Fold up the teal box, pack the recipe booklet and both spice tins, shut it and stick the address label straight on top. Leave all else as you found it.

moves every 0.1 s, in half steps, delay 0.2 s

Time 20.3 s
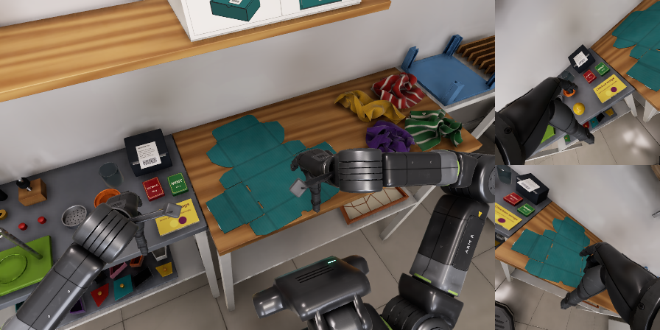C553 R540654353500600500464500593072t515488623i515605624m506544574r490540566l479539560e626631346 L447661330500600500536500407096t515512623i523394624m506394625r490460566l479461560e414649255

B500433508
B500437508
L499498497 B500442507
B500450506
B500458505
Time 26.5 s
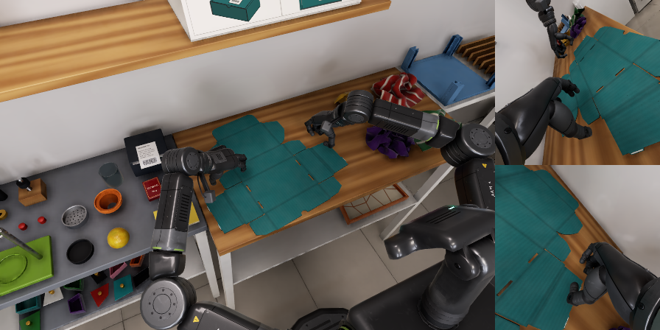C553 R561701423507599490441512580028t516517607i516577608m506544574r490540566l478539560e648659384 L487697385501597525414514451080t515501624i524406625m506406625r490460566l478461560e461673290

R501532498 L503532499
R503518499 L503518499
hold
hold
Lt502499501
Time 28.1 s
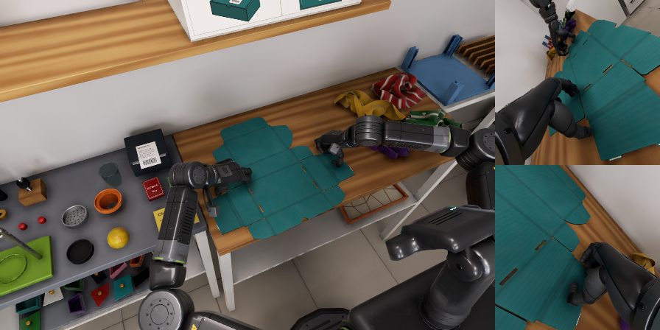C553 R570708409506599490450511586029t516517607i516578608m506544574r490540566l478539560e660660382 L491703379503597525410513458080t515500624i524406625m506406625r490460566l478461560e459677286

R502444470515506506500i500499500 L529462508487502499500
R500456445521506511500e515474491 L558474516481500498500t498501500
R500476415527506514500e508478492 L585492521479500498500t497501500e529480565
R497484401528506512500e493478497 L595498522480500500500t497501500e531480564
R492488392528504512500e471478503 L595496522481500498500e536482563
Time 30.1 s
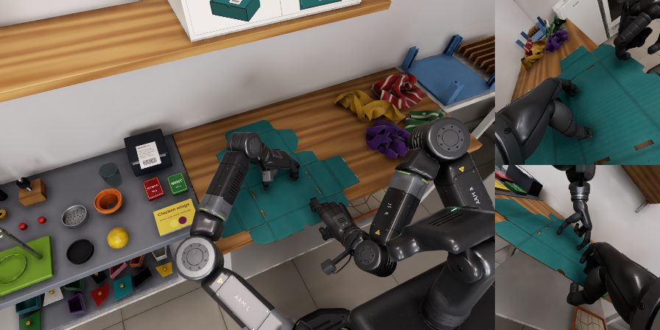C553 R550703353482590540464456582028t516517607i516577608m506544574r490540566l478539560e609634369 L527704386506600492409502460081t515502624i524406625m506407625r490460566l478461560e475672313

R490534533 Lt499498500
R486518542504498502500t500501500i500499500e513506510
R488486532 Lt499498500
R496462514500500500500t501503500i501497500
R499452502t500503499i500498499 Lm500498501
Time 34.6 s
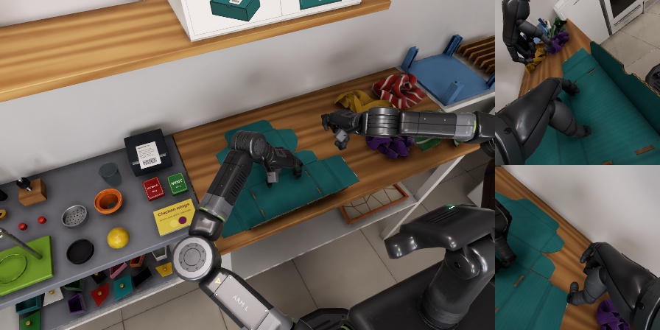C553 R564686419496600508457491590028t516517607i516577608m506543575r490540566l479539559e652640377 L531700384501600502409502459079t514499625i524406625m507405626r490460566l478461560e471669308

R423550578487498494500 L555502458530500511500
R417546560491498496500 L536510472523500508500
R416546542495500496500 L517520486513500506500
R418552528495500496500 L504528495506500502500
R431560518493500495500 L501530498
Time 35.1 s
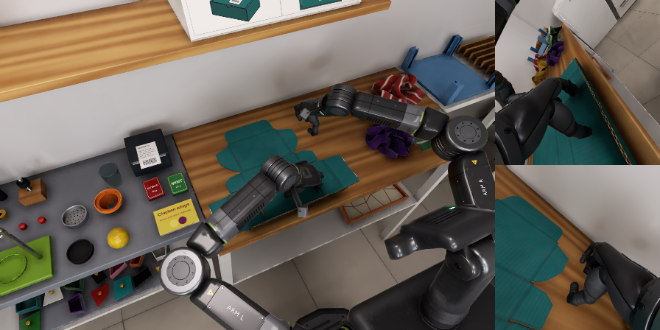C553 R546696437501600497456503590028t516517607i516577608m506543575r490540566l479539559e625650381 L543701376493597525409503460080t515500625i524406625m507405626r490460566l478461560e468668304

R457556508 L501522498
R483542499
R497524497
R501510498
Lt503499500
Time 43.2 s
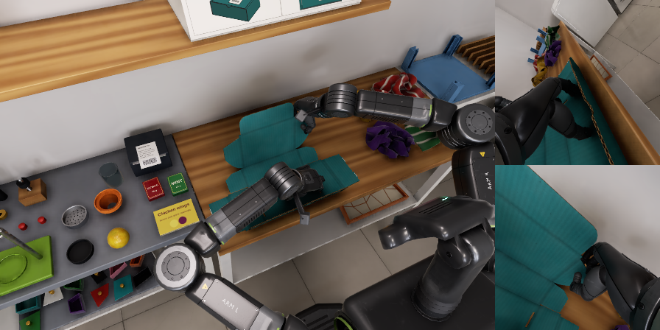C553 R543680421499600502455498590000t518538603i519559605m507545562r490543556l478541551e632636381 L543703376492596527408503460081t514501624i524405625m506406625r490460565l479461558e465669307

R518474458507500503500t500505499i501493498
R525468443507500505500t500505498i501492497
R526470439505500504500t500506497i501492497
R527476438504500502500t501508496i502491497e536474483
R527484438504498502500e534474482
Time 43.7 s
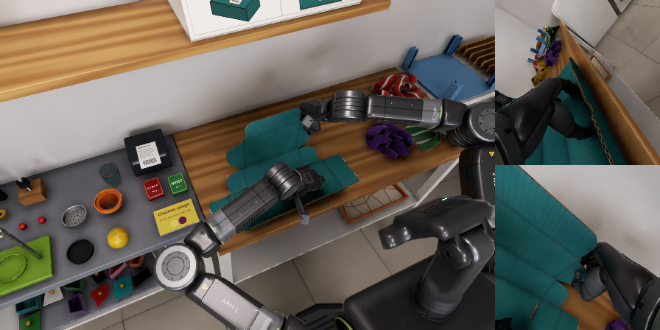C553 R547675413496600507456492589000t518541604i519556605m507545562r490543556l478541551e639632379 L543703376492596527408503460081t514501624i524405625m506406625r490460565l479461558e465669307

R528492436t501509495i502491496
R526500439i501490495
R516502459501500498500
R506502481
hold
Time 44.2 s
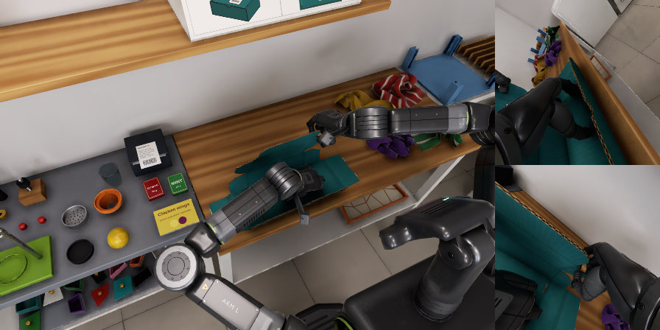C553 R553672399495599510456489589000t519540606i524556607m507545562r490543556l478541551e647628376 L543703376492596527408503460081t514502624i524406625m506406625r490460565l479461558e465669307

Rt501512493
hold
R498500506t501508495i495494496
R490500522496498498500t501502499i498498499
R485498544t501499500i501500500
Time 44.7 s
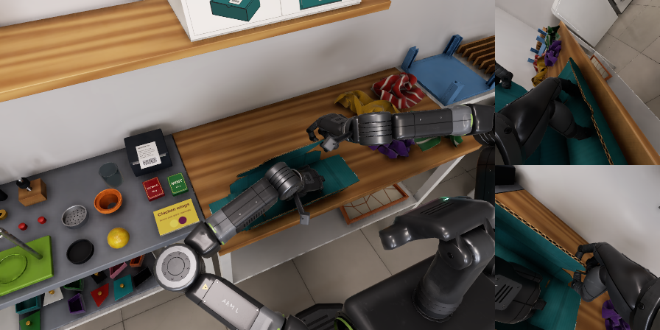C553 R554672398495599510456489589000t518540606i526555607m507545562r490543556l478541551e646628376 L543703376492596527408503460081t514501624i524405625m506406625r490460565l479461558e465669307

R485502565496500498500t501498500i503501500
R486508577496500498500t500498500i502502501e479518513
R496514585496500498500t500497500i502502500e487522514
R507518590t499493500i499507500m500499504r500499502l500499502e495526515
R520526596t499488500i495514500m500499506r500498506l500498505e505532518
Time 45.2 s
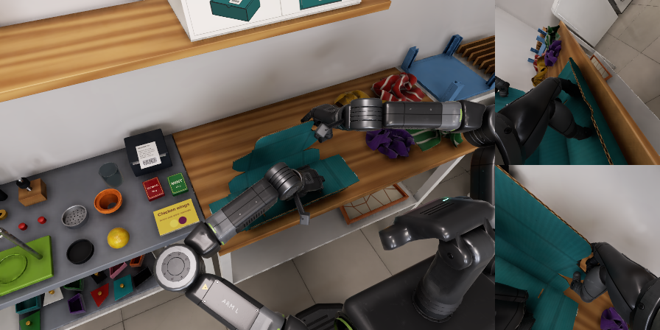C553 R550673410496600507455492589000t518537606i526557607m507545562r490543556l478541551e642632379 L543703376492596527408503460081t514501624i524405625m506406625r490460565l479461558e465669307

R529530595499502502500t500497501i493508501m500500506
R529530584494502508500t500495500i492506500m500500506r500499503
R523528569489500515500t499492501i496506500m500499505r500500502l501500502
R516524555483500523500t497488501i496511502m500499504r500500502
R511520546479500528500t496485508i497515510m500500503l501500502
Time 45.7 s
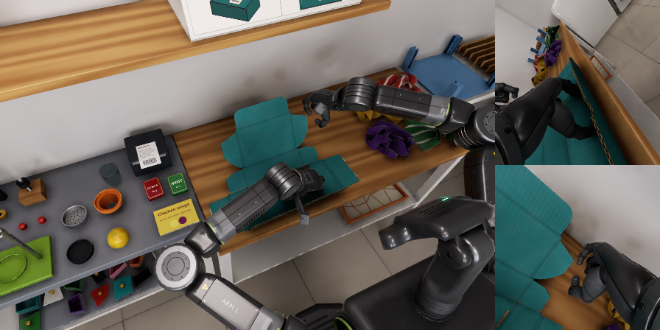C553 R555680432493600503456494590013t518528606i519569608m507544570r490541561l478539556e645641383 L543703376492596527408503460081t514501624i524405625m506406625r490460565l479461558e465669307

R507518540476500531500t498485514i497515516r500500502l500500502
R504518537476500531500t500487514r500500502
R503520534476500531500r500500502l500500502
R503518529475500533500
R501518527475500533500r500499501e507544509
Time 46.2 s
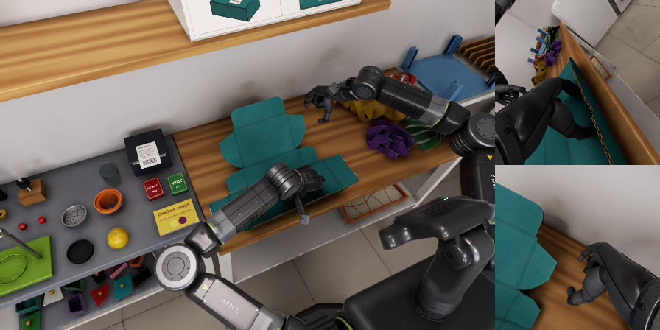C553 R556685442470594485456501590046t515506621i515590624m506544574r490541565l478539559e648653387 L543703376492596527408503460081t514501624i524405625m506406625r490460565l479461558e465669307

R501516522478500530500t500499500
R501510513488500519500t500499500
hold
hold
hold
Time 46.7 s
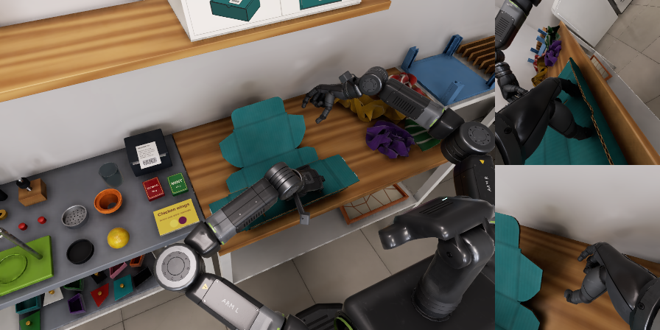C553 R556688447451582470455506589047t515504623i515589624m506544574r490540566l479539560e650661389 L543703376492596527408503460081t514502624i524406625m506406625r490460565l479461558e465669307

hold
hold
hold
R496498498
hold
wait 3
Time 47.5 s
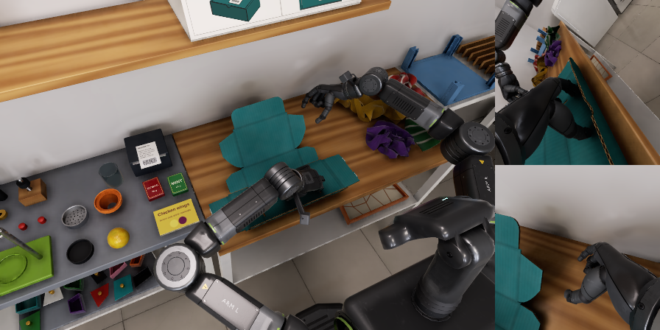C553 R556688446451582470455506589047t515504623i515589624m506544574r490540566l479539560e650661389 L543703376492596527408503460081t514502624i524406625m506406625r490460565l479461558e465669307

Rt500494500i501508498m499501506r500500502
Rt499481498i502522494m498514526r499503518l501499508
Rt499469491i504531489m497550540r496528543l499508531
Rt499468485i505529487m498572530r494568543l494544544
Rt499478485i504519489m500568508r497584520l489580520
Rt501488490i502510493m501539495r500564496l491576493
Rm500519493r503530489l497541482
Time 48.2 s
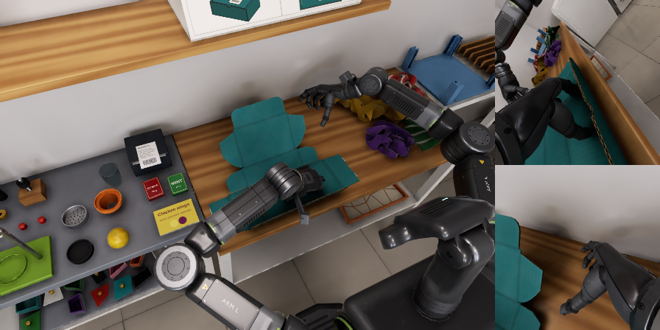C553 R556688446451582470455506589096t514473614i519623612m503601617r485583615l475562602e650661389 L543703376492596527408503460081t514502624i524406625m506406625r490460565l479461558e465669307

Rr502510494l501511490
R493506501l500505494
R470528509495500502500l500504496
R446550514492500503500
R425556511491500505500l500501499
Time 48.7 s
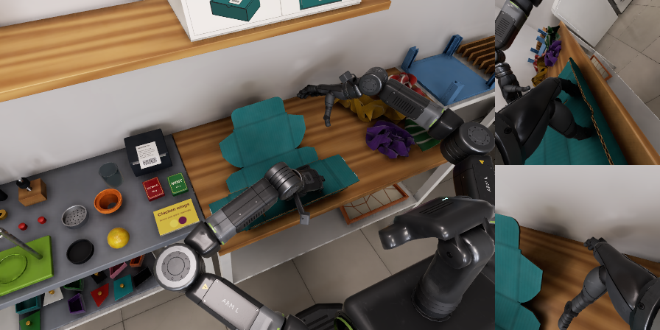C553 R555689447451582470455506589096t515464607i521629607m504630608r488631604l469623585e647662389 L543703376492596527408503460081t514502624i524406625m506406625r490460565l479461558e465669307

R419546502492500503500
R419528487494502504500
R424512474497502503500e447498497
R433502464
R439496460500500500500
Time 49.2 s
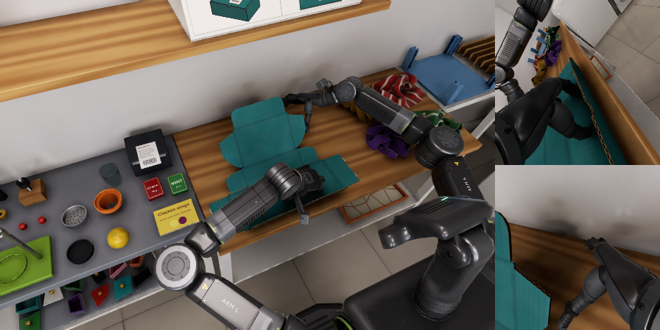C553 R537699447448578465455511589096t515464607i521629607m504630608r488631604l469625583e631667390 L543703376492596527408503460081t514501624i524405625m506406625r490460565l479461558e465669307

R449498463
R460494465
R487486460
R512476453
R526478446504502502500e563466501
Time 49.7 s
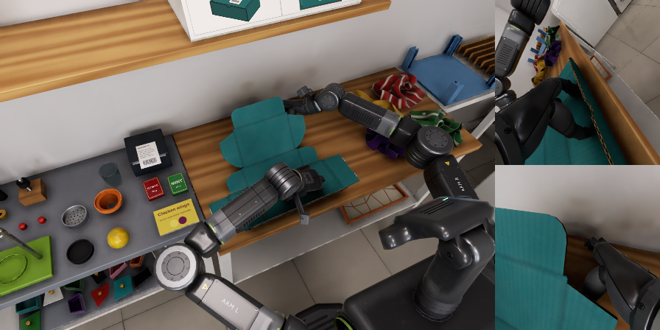C553 R524699438448578464455511589096t515464607i521629607m504630608r488631604l469625583e626664389 L543703376492596527408503460081t514501624i524405625m506406625r490460565l479461558e465669307

R529490438508504506500t500496497
R531494439512504507500t500496497
R531512433510504507500t500493494
R528528429509502508500t499490492
R525544432509502508500t497489491
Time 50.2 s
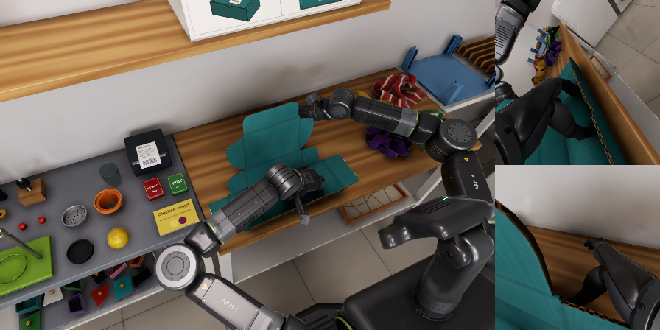C553 R530692426446579470457506590096t516470612i521629607m504630608r488631604l469625583e642656389 L543703376492596527408503460081t514502624i524406625m506406625r490460565l479461558e465669307

R519552445e545504496
R516548457t500499500e537506496
R510546472t500500501e522512499
R505548485t500501501
R499544493t500501500
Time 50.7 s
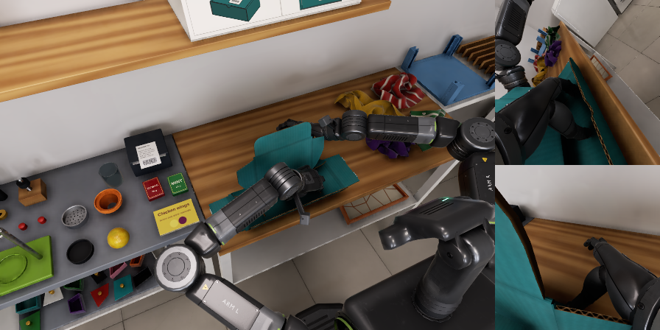C553 R537698413444578472457502590096t515463606i521629607m504630608r488631604l469625583e651655387 L543703376492596527408503460081t514502624i523406625m506406625r490460565l479461558e465669307

hold
hold
hold
R493522491
R490498498
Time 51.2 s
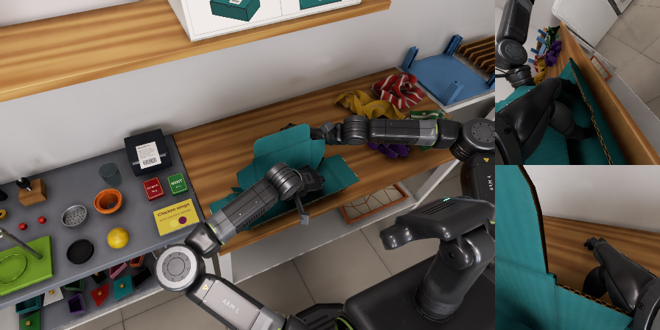C553 R537701413445579472456502590096t515464606i521629607m504630608r488631604l469625583e651656387 L543703376492596527408504460081t514502624i523406626m506406625r490460565l479461558e465669307

R489476506t500503503i500498501m500498501r500498502l501498502
R490464524t500503503m500499500
R497464538t500507505i500497502m500498501r500495505l501496505
R509474550t500513509i500494504m500497502
R519484552t500514509i500493504m500496502r500496503
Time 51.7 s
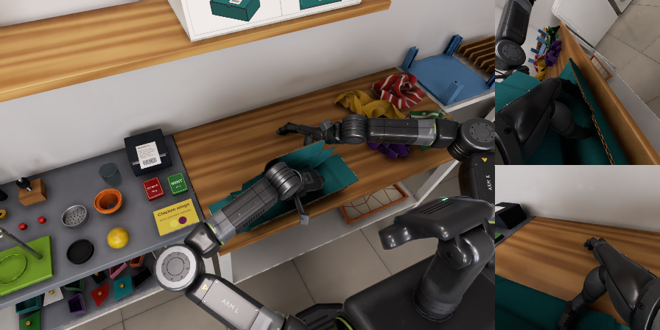C553 R535698414444578472457502590096t516465607i521628608m504629609r488629606l470623585e650655388 L543703376492596527408503460081t514502624i523406626m506406625r490460565l479461558e465669307

R529490549t500517509i500490505m500494502r500497502l501498502
R533494540t500513506i500492504m500495502r500497502l501498502e519504497
R535496535t500512505i500494503m500496502r500497502l501498502
R539498532i500497502m500498502r500498502
R542500529t500507503i500496502m500497502r500498502l500498502
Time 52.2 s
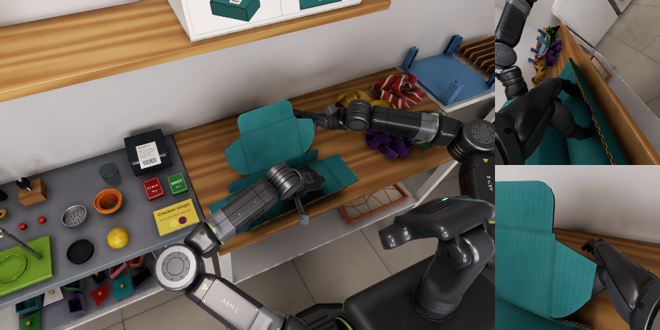C553 R541695426443578474458500591096t516487620i520616615m504622612r488623611l471619590e653657387 L543703376492596527408503460081t514502624i523406626m506406625r490460565l479461558e465669307

R545500528t499479491i501509497m500504500
R547498527t499484494i501504501m500499504r500493505l500494505
R548498525t500493499i501498505m500493508r500488507l501490508
R549500523t500506504i500490507m500490508r500487508l501490508
R546502520t500508505i500487508m500488508r500495503
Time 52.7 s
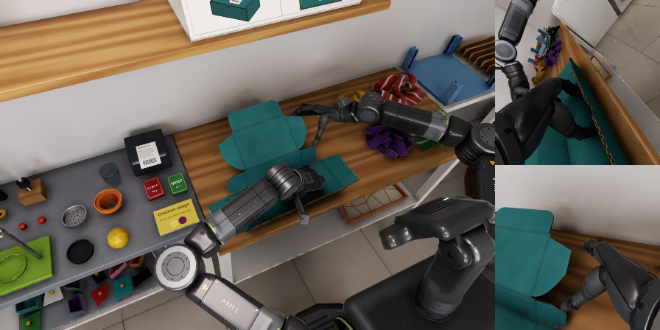C553 R552694433443578474458500591096t515477617i521620615m504622615r488618615l471615594e660661386 L543703376492596527408503460081t514502624i523406626m506406625r490460565l479461558e465669307

R529500513t500507503i500492504m500494503r500496502l500495503
R513500506m500494503l500497502
Rt500507502i500498501m500499500e497492501
Rt500510503i500496501m500498500
R498498499t500499500i499500500m500499500
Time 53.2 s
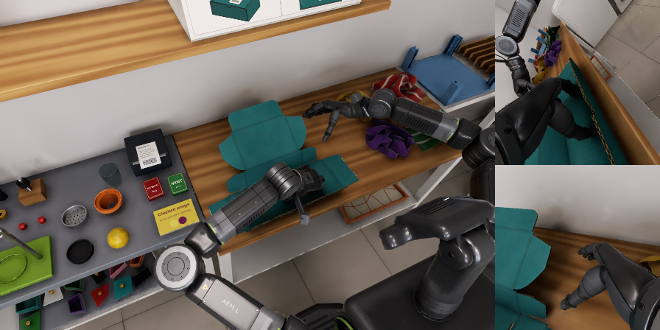C553 R559695436443578474458500591096t515488623i521607624m504608624r488608621l472605602e664662385 L543703376492596527408503460081t514502624i523406626m506406625r490460565l479461558e465669307

Rt500503501i500498501m500498501
Rt500495499i500501500m500498501r500499500
Rt500496499i500501500m500499501
Ri499501500m500493501r500498501
Ri497501499m500468495r499479501l500492504
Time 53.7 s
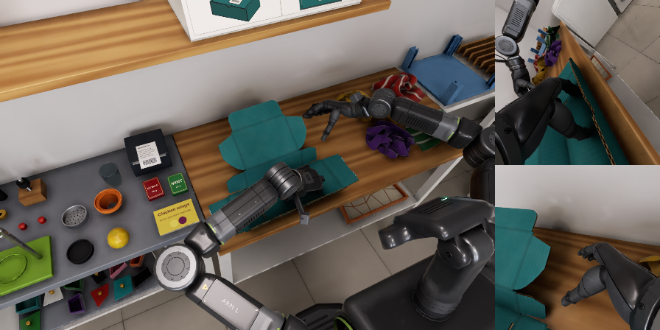C553 R559694436443578474458500591096t515491624i521605625m504606625r488607621l472604602e664661385 L543703376492596527408503460081t514502624i523406626m506406625r490460565l479461558e465669307

Ri495500500m501445473r500447486l503463506
Rm502449456r502440461l507439486
Ri497500500m502471460r503459447l507445458
Rr502485459l505472455
Rm500498492l501496471
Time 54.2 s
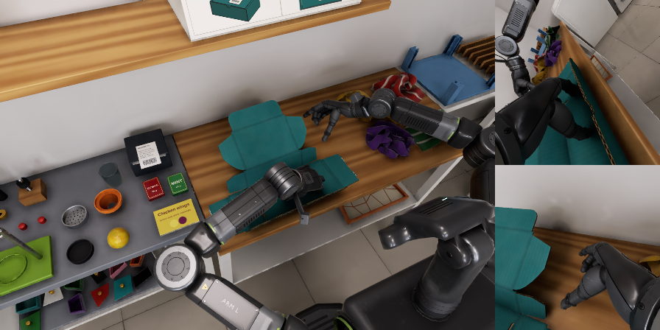C553 R559695436443578474458500591074t515487623i516606624m505547591r489546596l476552601e664661385 L543703376492596527408503460081t514502624i523406626m506406625r490460565l479461558e465669307

Rm500500494r500500495l500501493
R499500497t500503501i500498501r500500499l500501496 L496520500t501498501
R502504490500496500500t500505501i500496501r500500499 L495510502i500499500m500499500r500500501l500500501
R505508483502492501500t500512503i500488503m501500497r500500497l500500497 L495498502498498499500t501500501i500498500m500498500
R508510477501488503500t500503501i500497501m501500500r500500499l500500499 L490488502t501501500i500498500
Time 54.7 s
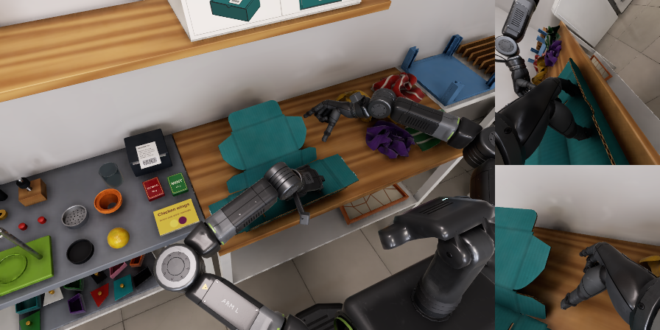C553 R559695436443578474458500591070t515489623i515605624m506544574r490540567l479539561e664661385 L543703376492596527408503460081t514502624i523406626m506406625r490460565l479461558e465669307

R507508475503488503500t500506501i500493501 L486480498499498497500t500497500i500502500m500503500
R506508472503488503500t500513502i500486502m500500498r500501499l500501498 L474480491498498499500i500504500m500505500
R506510472504488502500t500502499i500497499m500500501r500500501l501500500 L462490486496498498500t500495500i500504500
R507512475502488501500t500499499i500501499 L456498485t500499500i500501500m499500500
R506512476501488503500i500505498l500500501 L454500485496500498500t500488500i500505500m500506499r500500499l500500499
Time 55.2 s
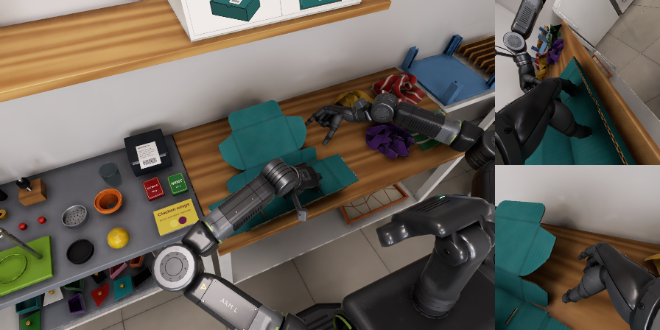C553 R561697431444577470450497587049t515502626i515589627m507544573r490540565l478539559e669665384 L539701376491596525409503458076t515499625i523407626m506408625r490460566l479461559e463668304

R506512476501488503500t500501499i500498499 L456500485496500498500t500499500i500502500m500501500r500500501l500500501e484502467
R507512475501488503500t500504499 L456500485496500498500t500494500i500503500m500504500r499500500l501500500
R507510475502488501500t500505498i500495495 L456498485496500498500t500504500i501500500m500498501r500500501l500500501
R507512475502488501500i500495492 L459500484494500498500m500499500
R506512476504488502500t500505493i500496492 L472506490
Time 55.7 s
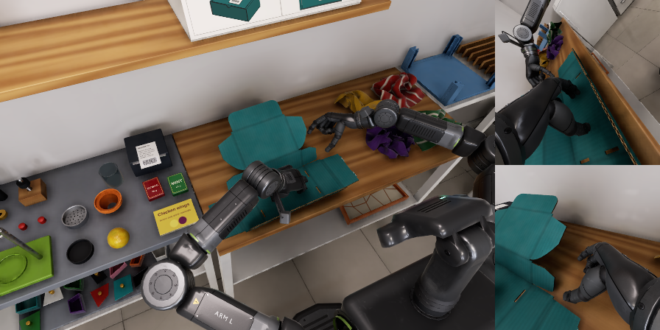C553 R563700425446577466442495581050t515502624i515590625m507544575r490540566l478539560e672668383 L528701373493597522409503458066t515492625i523411626m506412625r490460566l479461559e459670296

R506514476503488503500t500505493i500496492 L487514494
R506512476501488503500i500496493 L499518497i499500500
R508512477501488503500t499505491i500495493 L503518499
R507510475502486501500t500505491i501496494 L501518498
R506510476502488501500t500505492i500497496 L501522498
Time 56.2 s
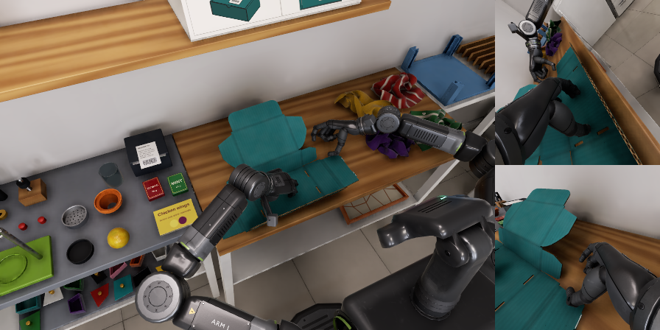C553 R564704420448577462434493575038t516509616i515581612m507544575r490540566l478539560e674672382 L524703371494598520409503458070t515496625i524411626m506411625r490460566l478461560e458671293

R502508486502492501500t500503498i500499500 L498522499
Rt501506499i501494499m500500498r500501498l501500499 Lt501499500i501499500
Rt501502499i500499500m499500500r500501500l501500500 Lt502498500
Rt501503498i501497498m500500499
Rt500499499i500503500m500500501r500500501
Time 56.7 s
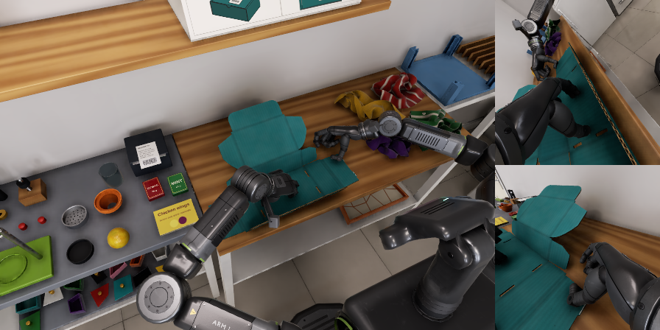C553 R565706416450577460429491570027t516517608i516575608m507544574r490540565l479539559e675674381 L524703371493598521410503457071t514497624i523411625m506411625r490460566l478461560e458672293

R486498492500498500500 Li501499500
R461498483500494500500e472492514
R453494469500486500500 Lt502497501
R471490457500478500500
R497484446500476500500
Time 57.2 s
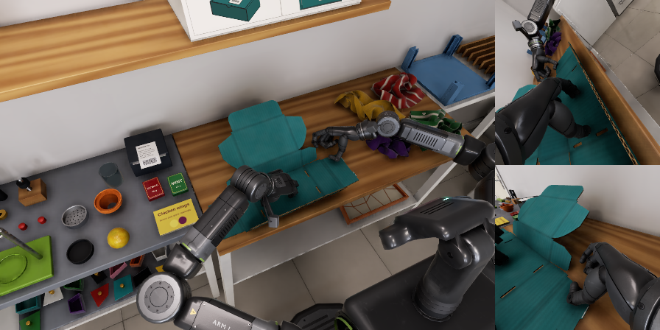C553 R561706414451577458427491568028t516517607i516577607m506544575r490541566l479539560e671673383 L524703371493598521410503457071t514497624i524411625m506411625r490460566l478461560e458672293

R513480440500480500500
R505478437 Lt502497500
R487480435500504500500
R469486441500518500500i500499500e502458496
R458490451500530500500e494446499
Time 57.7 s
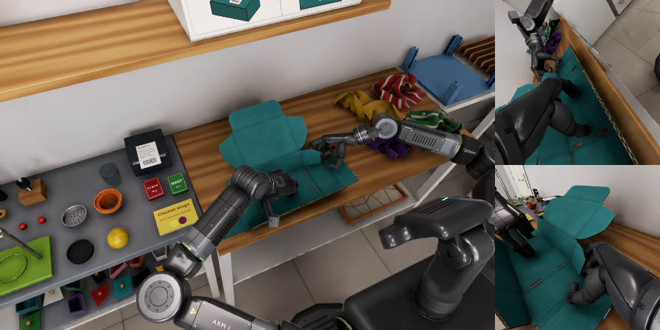C553 R560702400458577452418491557029t516517607i516578607m506544575r490541566l479539560e674672382 L524703371493598520410502457071t515497624i524411625m506411625r490460566l478461560e458672293

R451496462500536500500e479440504 Lt503496501
R449504467500538500500
R443510475500536500500 Lt503496501
R437520490500532500500
R445518500500522500500i500500501 Lt503496501
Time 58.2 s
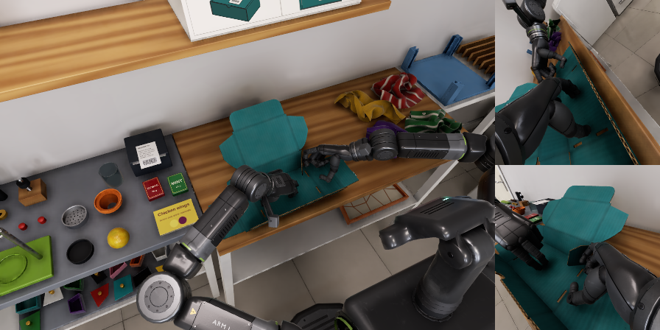C553 R550701391447577465436491576028t516517607i516577607m506544575r490541566l479539560e668661384 L524703371493598521410502457071t515496624i524411625m506411625r490460566l478461560e458671293

R469510502499512502500 Lt503496501
Lt503496501
Li500500501
hold
hold
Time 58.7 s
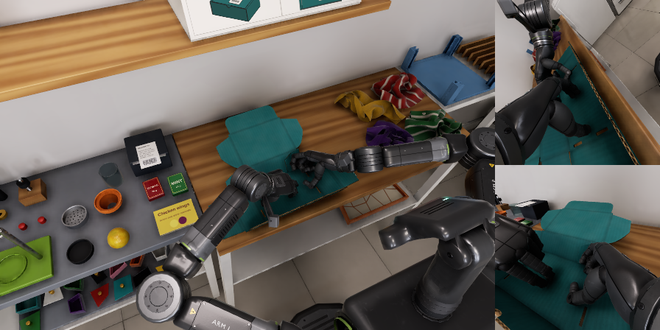C553 R541704390442576472447491584028t516517607i516576608m506544575r490541566l479539560e661664387 L524703371493598520410502457070t515496625i524410625m506411625r490460566l478461560e458671294

hold
Ri499501500
Ri499501499
hold
Li501499499
Ri499501500
R499498502 Lt504496500
R506496502
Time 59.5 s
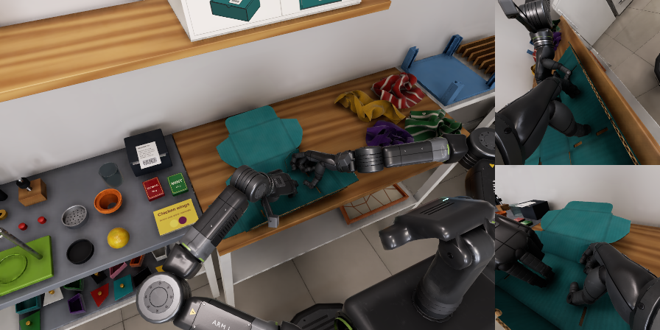C553 R541704390442576472447491584028t516517607i516577607m506544575r490541566l479539560e661664386 L524703371493598520410502457070t515496625i524410625m506411625r490460566l478461560e458671294

R532486501500494500500e534482486
R565476502501490498500e562472472 Li500500501
R581474515502498494500e573476466
R577482524504510491500e562482468 Li500501500
R570492530506520487500i500499500 Li500501500
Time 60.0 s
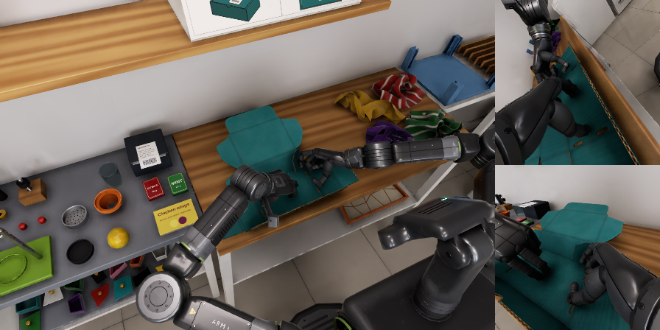C553 R551701391444577470444491582029t516517607i516577607m506544575r490541566l479539560e670660382 L524703371493598521409502458070t515496624i524410625m506411625r490460566l478461560e458672293

R565496526506524485500
R567506496503520488500
R569512467502512494500
R568518442501508498500
R555520432500506500500
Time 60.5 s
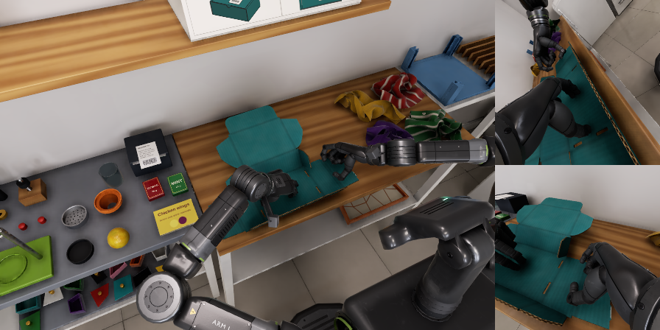C553 R568701394447583482457492590028t516517607i516577607m506544575r490541566l479539560e683660375 L524703371493598520409502458071t515496624i524410625m506411625r490460566l478461560e458672294

R513516434498512499500e506502496 Lt504495501
R473510447498520499500
R453496488500522500500
R454486530500518500500
R454482552500510500500
